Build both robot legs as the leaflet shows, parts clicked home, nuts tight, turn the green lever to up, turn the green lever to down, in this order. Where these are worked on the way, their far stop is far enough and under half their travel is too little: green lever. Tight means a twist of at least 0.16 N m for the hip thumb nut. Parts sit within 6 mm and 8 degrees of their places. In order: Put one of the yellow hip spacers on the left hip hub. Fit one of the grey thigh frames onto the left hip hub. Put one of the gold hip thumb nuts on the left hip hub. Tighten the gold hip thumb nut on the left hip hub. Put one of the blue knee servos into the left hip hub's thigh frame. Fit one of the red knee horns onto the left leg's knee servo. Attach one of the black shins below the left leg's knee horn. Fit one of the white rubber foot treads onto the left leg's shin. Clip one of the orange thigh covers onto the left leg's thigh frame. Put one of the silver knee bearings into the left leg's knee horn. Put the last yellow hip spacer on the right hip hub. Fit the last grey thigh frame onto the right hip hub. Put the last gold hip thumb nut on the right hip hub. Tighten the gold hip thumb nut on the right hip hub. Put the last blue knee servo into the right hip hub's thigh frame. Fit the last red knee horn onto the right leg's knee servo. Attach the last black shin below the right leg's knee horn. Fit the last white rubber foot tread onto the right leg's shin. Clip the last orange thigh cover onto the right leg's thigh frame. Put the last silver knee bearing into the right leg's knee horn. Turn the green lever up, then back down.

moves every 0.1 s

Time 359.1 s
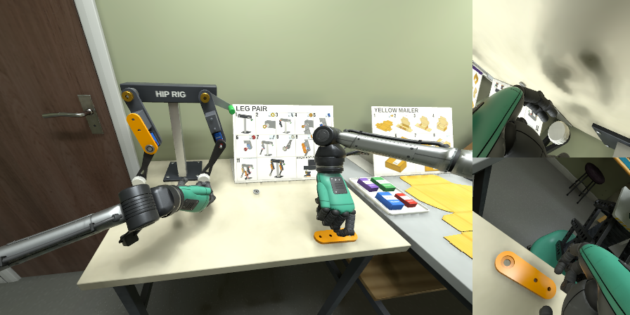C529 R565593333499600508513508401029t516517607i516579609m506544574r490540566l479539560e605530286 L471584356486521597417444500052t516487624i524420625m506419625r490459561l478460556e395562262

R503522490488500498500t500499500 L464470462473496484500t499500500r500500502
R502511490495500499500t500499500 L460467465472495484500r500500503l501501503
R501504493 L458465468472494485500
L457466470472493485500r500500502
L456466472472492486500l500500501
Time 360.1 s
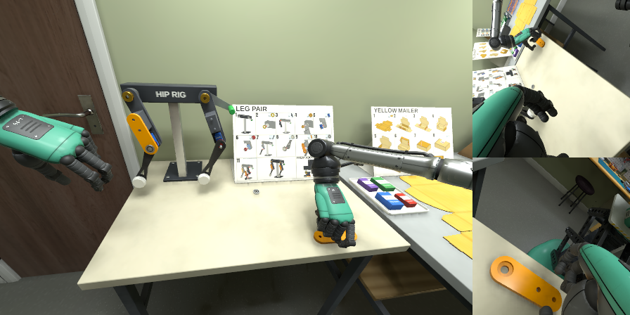C529 R566598330500600500514500401030t516516607i516578607m506544574r490540566l479539559e603532288 L426554321497596527400497498052t515487624i524420625m506420625r490460566l478461560e378541241

L469486475474489495500
L478493478479491496500
L488500483486494498500
L495503488
L499503493498499500500
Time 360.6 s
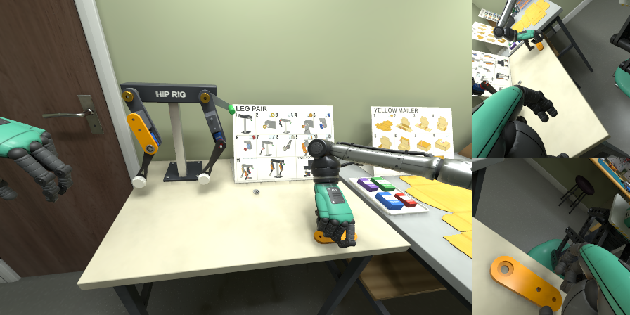C529 R566598330500600500514500401030t516516607i516578607m506544574r490540566l479539559e603532288 L417552310500600501401500487052t515487624i524420625m506420625r490460566l478461560e378540239

R501500500
hold
R500500500
R500500500
R501504500500499500500
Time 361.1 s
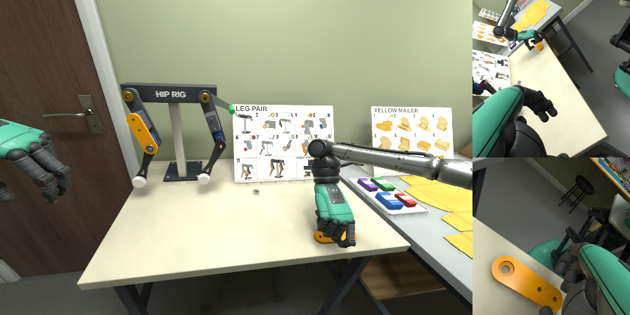C529 R566598330500600500514500401030t516516607i516578607m506544574r490540566l479539559e603532288 L418552310500600500401500487052t515487624i524420625m506420625r490460566l478461560e377540238

R501508501
R501510501
R500510500
hold
R500501500
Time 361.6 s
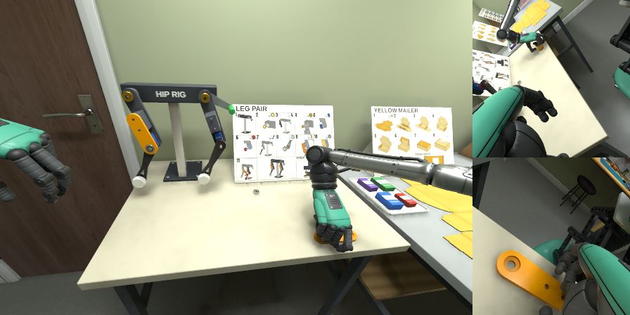C529 R566602330500600500514500401030t516516607i516578607m506544574r490540566l479539559e603534289 L418552310500600500401500487052t515487624i524420625m506420625r490460566l478461560e377540238

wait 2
R500500499
R500502499
R500504500
R500505500
R500505500
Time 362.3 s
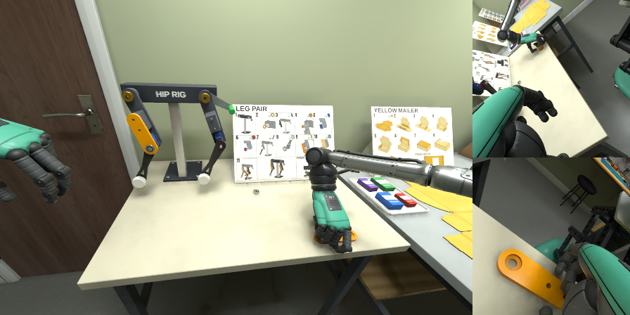C529 R566604330500600500514500401030t516516607i516578607m506544574r490540566l479539559e603535289 L418552310500600500401500487052t515487624i524420625m506420625r490460566l478461560e377540238

R500505500
R500499500
Ri500500501
hold
hold
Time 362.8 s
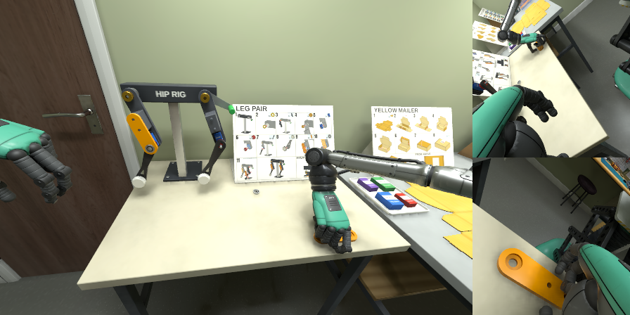C529 R566604330500600500514500401030t516516607i516578607m506544574r490540566l479539559e603535289 L418552310500600500401500487052t515487624i524420625m506420625r490460566l478461560e377540238

hold
hold
Rt500504500i500496500
Rt500505500i500495500
Ri501495500
Rt501503500i501495500
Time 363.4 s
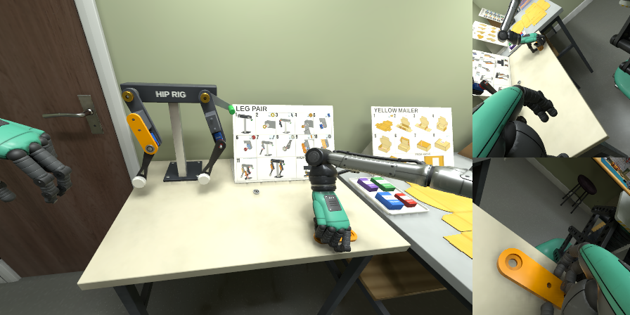C529 R566604330500600500514500401023t516521607i517573608m506544574r490540566l479539559e603535289 L418552310500600500401500487052t515487624i524420625m506420625r490460566l478461560e377540238

Rt501502500i501495500
Ri500495500
Ri499500500
Rt499502499i500497499m500500499r500500499
Rt500507497i501492496m500500497r500500497l500501498
R500501500t501512496i503487494l501500497
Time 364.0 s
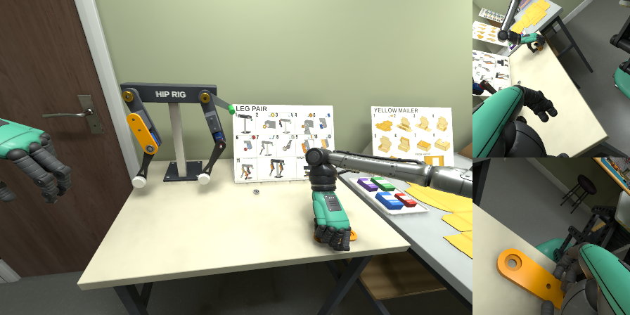C529 R566604330500600500514500401019t516523606i517569607m506544573r490540565l479539559e603535289 L418552310500600500401500487052t515487624i524420625m506420625r490460566l478461560e377540238

Ri502488495m500500497r500500497l501500497
Rt501514496i502486495m500500497r500500497l501501498
Rm500500497r500500497l500500498
Rm500500497r500500497l500500498
Rm500500497r500500497l500500498
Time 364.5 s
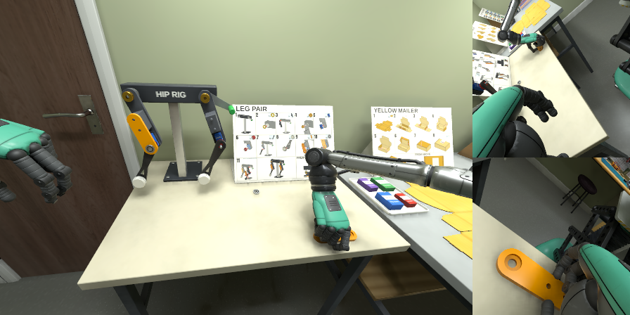C529 R566604331500600500514500401018t517523607i517569608m506544568r490540560l479539555e603535289 L418552310500600500401500487052t515487624i524420625m506420625r490460566l478461560e377540238

hold
Ri503485493m501500497r500501498l500501498
R499500501
R496497507502502501500
R489491513507506502500m500501498r499501499l500501499
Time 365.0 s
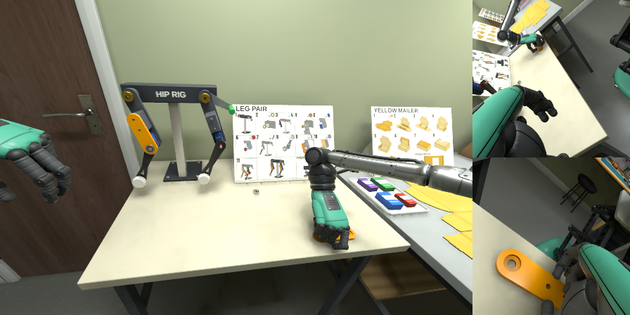C529 R565604332500600501513501401018t517523607i518568608m507544564r491541558l479541552e602535289 L418552310500600500401500487052t515487624i524420625m506420625r490460566l478461560e377540238

R478482517515512503500
R467473519521518506500
R459467519524521509500r500501499
R455465518525521511500e508488491
R453464517525520513500e507487491
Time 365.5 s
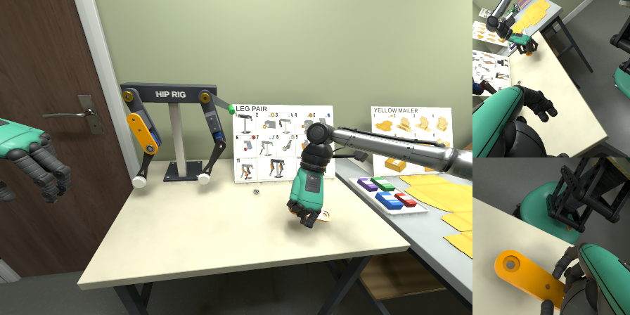C529 R547590343495592539480537409018t517523607i518568608m507545563r490542556l478541551e605530286 L418552310500600500401500487052t515487624i524420625m506420625r490460566l478461560e377540238

R452464516525518515500e506489492
R451463515524517517500
R452464513524515518500
R452464513524514520500
R451464514524513521500e497493501
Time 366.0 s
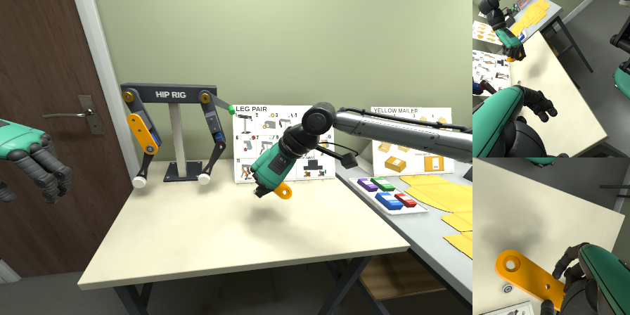C529 R521570353490563577441558445018t517523607i518568608m507545563r490542556l478541551e606526284 L418553310500600500401500487052t515487624i524420625m506420625r490460566l478461560e377540238

R451463514524511523500e494493504
R452464512524508523500e492496507
R456467511523506523500
R459470510522504523500
R465475509520502522500
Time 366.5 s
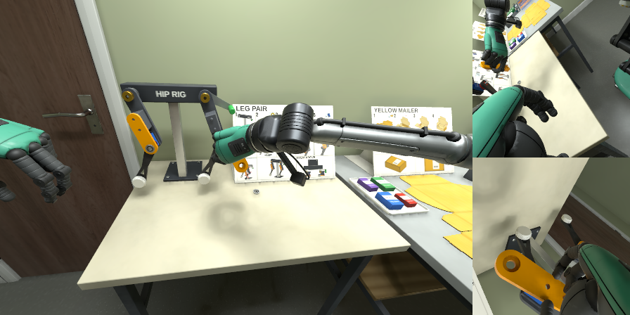C529 R496550362488521597412543479018t517523607i518568608m507545563r490542556l478541551e600525289 L418552310500600500401500487052t515487624i524420625m506420625r490460566l478461560e377540238

R474480507517501518500
R484485505512500512500
R492490503507500507500
R497495501
hold
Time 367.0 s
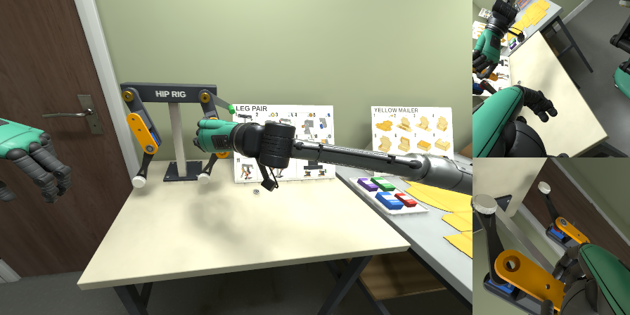C529 R488543365487501599405527487018t517523607i518568608m507545563r490542556l478541551e596534293 L418552310500600500401500487052t515487624i524420625m506420625r490460566l478461560e377540238

R500499500
hold
R500499502501500500500
R498500509501501499500
R496500515
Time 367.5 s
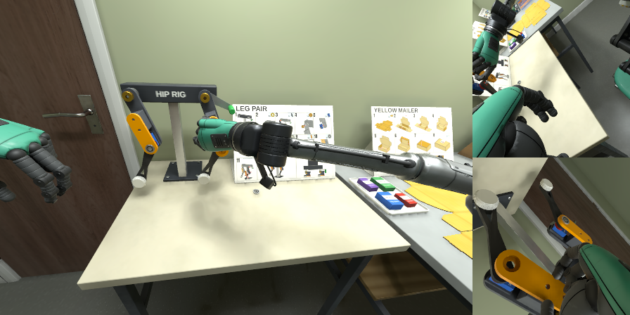C529 R487543367488500599405528488018t517523607i518568608m507545563r490542556l478541551e595534294 L418552310500600500401500487052t515487624i524420625m506420625r490460566l478461560e377540238

R496500514500501500500
R498500509
R499500504
hold
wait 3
R500499500
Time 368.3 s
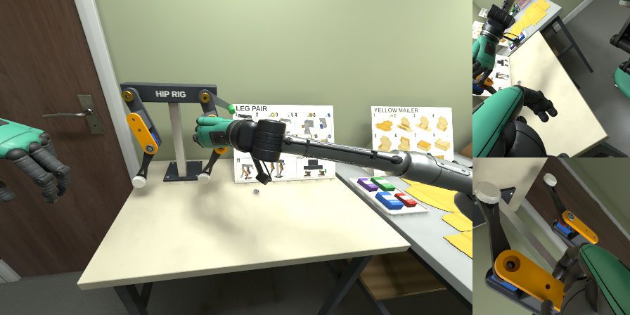C529 R486543371488500599405528489018t517523607i518568608m507545563r490542556l478541551e593534295 L418552310500600500401500487052t515487624i524420625m506420625r490460566l478461560e377540238

R500499501500501499500
R500499502
R500500503
R500500503
R499500502t502514494i502486494r500501499
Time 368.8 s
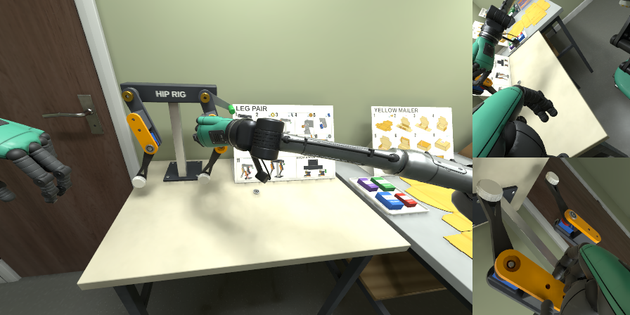C529 R486543372489500599405529489018t517523607i518568608m507545563r490542556l478541551e592534296 L418552310500600500401500487052t515487624i524420625m506420625r490460566l478461560e377540238

R500499502
R500499503
R500499503
R500499504
R500500505
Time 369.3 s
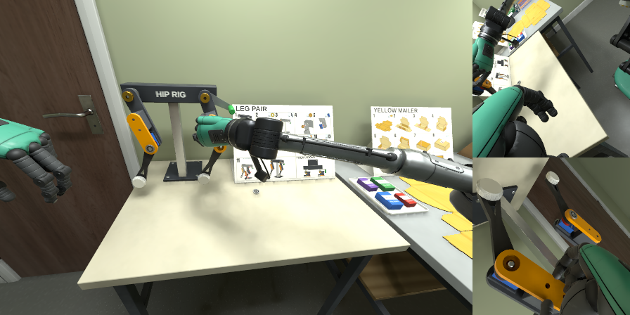C529 R486543373489500599405529489018t517523607i518569608m507545563r490543556l478541551e591534296 L418552310500600500401500487052t515487624i524420625m506420625r490460566l478461560e377540238

R500500500
hold
hold
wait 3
R501499500
R501499498499500500500
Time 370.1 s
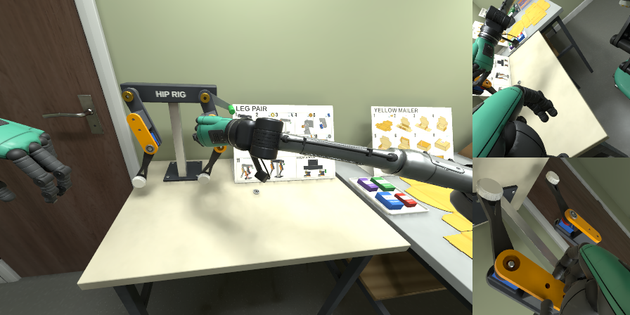C529 R486543373489500599405529489018t518524607i518569608m507545563r490543556l478541551e592534296 L418552310500600500401500487052t515487624i524420625m506420625r490460566l478461560e377540238

R500499498497500500500
R500499499496501499500
R500499499497501499500
hold
hold
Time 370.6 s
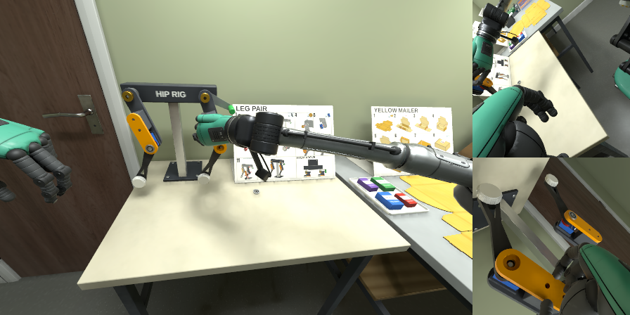C529 R486543372490505599405530489018t518523607i517568608m507545563r490543556l478541551e591531296 L418552310500600500401500487052t515487624i524420625m506420625r490460566l478461560e377540238

hold
hold
R499498500
R499498501500500499500
R499499503
R499499504
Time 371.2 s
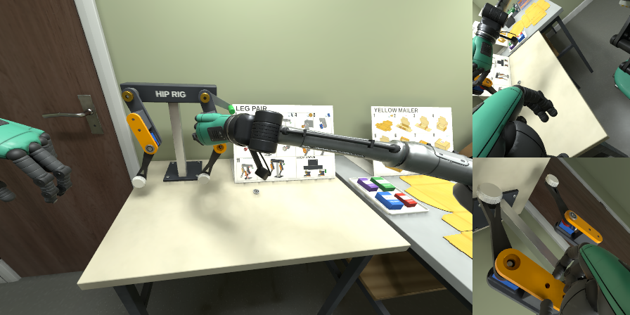C529 R486543372490505599405531489018t518523607i518568608m507545563r490543556l478541551e591531296 L418552310500600500401500487052t515487624i524420625m506420625r490460566l478461560e377540238

R500500500
hold
R500500500
hold
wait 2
R500499499t499513495
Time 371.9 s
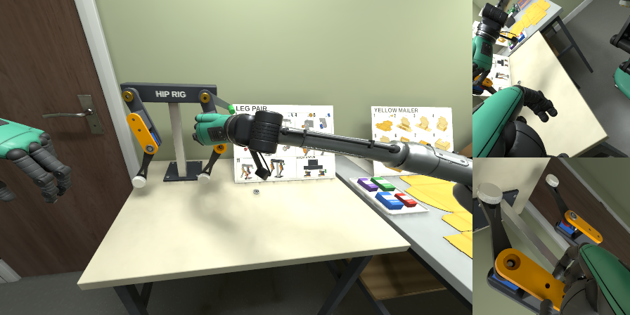C529 R486543372490505599405531489018t518523607i518568608m507545563r490543556l478541551e591531296 L418552310500600500401500487052t515487624i524420625m506420625r490460566l478461560e377540238

R500499498
R501499498502500500500
R501500499503500500500
hold
R500500499501499500500
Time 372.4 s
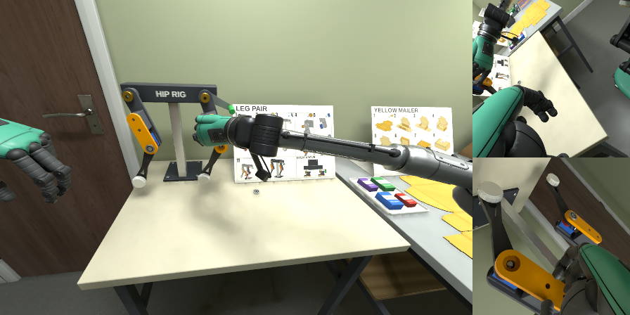C529 R486542372490502599405531490018t517524607i517569608m507545563r490543556l478541551e591532296 L418552310500600500401500487052t515487624i524420625m506420625r490460566l478461560e377540238

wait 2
R500499500
hold
R500500500500501499500
R500500501
R500499503
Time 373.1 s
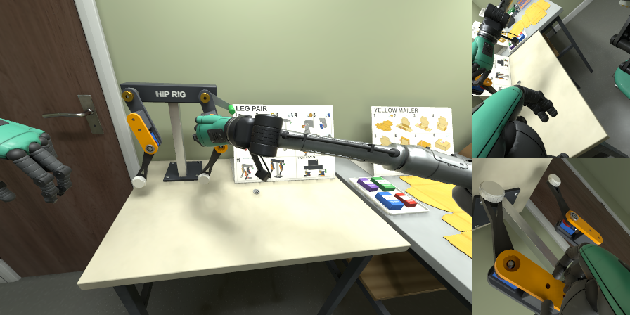C529 R486543372490502599406532490018t517524607i517569608m507545563r490543556l478541551e591532296 L418552310500600500401500487052t515487624i524420625m506420625r490460566l478461560e377540238

R500499503
R500499503
R499499504
R499499504
R500499503
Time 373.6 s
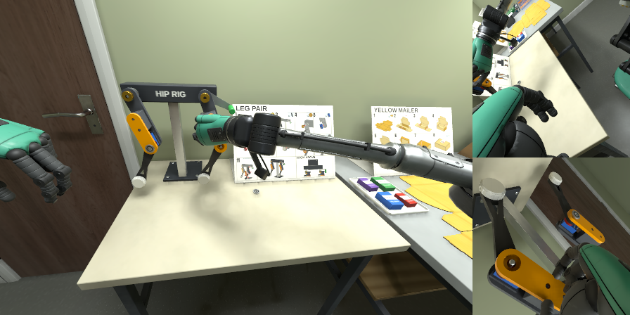C529 R486543374490502599406532490018t517524607i517569608m507545563r490543556l478541551e590532296 L418552310500600500401500487052t515487624i524420625m506420625r490460566l478461560e377540238

R500499503
R500499504
R500499505
R500499506
R500499501
hold
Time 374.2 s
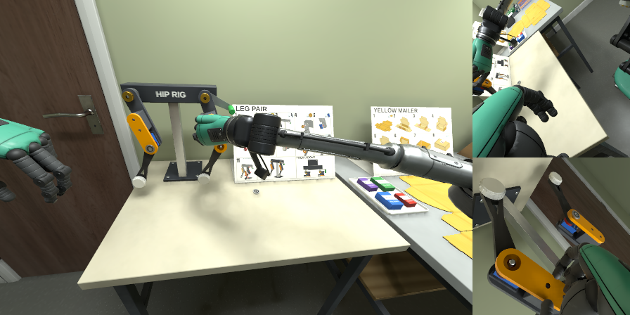C529 R486543374490502599406532490018t517523607i518569608m507545563r490543556l478541551e590532297 L418552310500600500401500487052t515487624i524420625m506420625r490460566l478461560e377540238

R500500501
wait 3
R501500500
R501502500
hold
hold
R500500500t501510497i502488495
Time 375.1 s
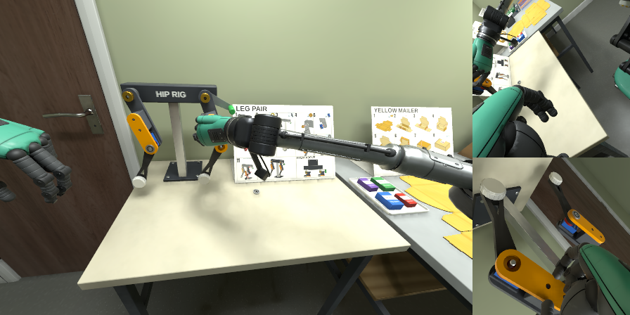C529 R486543374490502599406532490018t517524607i517569608m507545563r490543556l478541551e591532296 L418552310500600500401500487052t515487624i524420625m506420625r490460566l478461560e377540238

R500498501t500503499i500496499
Rt500499500i500501500
R500498501t500498500
R500497500t499497500i500502500
R499495500i500502500
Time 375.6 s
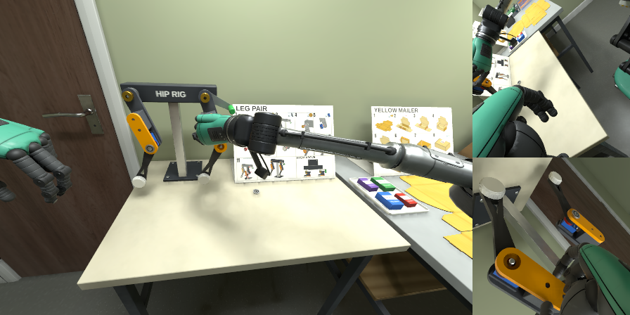C529 R486542374490502599406532490022t516521607i517571608m507545563r490543556l478541551e591532296 L418552310500600500401500487052t515487624i524420625m506420625r490460566l478461560e377540238

R499494499t499495500i499507500m500500502r500499501l500499501
R500495498t499495500i499508499m500499506r500499502l501498503
R500497497t500496500i499505499r500498506l501498505
R501498495m500500506r500499504l500499503
R501499494m499500506r500497504l500500502
